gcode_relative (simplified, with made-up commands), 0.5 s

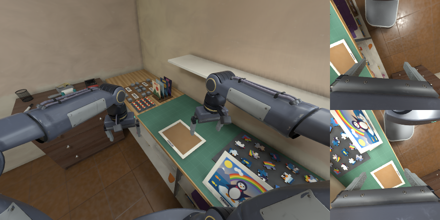R 363 -259 319, 0 0 -100, 0 100 0, 110. L 437 88 275, 0 0 -100, 0 100 0, 110. Base. Head -12 40. Camera 56 -18 722, 75 -15 -64, -20 -98 0

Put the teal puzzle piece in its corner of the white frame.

T1 G91 G1 X0.4 Y-0.2 Z-17.6
T2 G91 G1 X0.4 Y-0.4 Z-18.0
